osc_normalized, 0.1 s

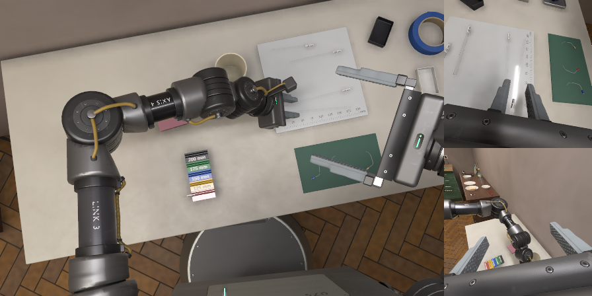R 385 -93 1363, 42 84 -34, 89 -33 31, 110. L 497 -131 906, 0 -68 -73, -100 1 0, 28. Camera 295 61 1886, 12 -1 -99, -10 -99 -1

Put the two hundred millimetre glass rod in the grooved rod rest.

[0.000, -0.002, 0.000, 0.000, 0.000, 0.000, -1.00, -0.001, -0.032, -0.060, 0.000, 0.000, 0.000, 0.68]
